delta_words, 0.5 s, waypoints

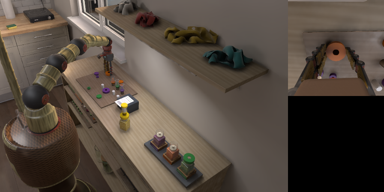R -277 1071 1769, 0 100 0, 60 0 -80, 56. Base. Camera 1112, 1 60 80, 100 -2 0

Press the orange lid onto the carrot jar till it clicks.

R right 12 up 64 near 24 close 16 B500500500
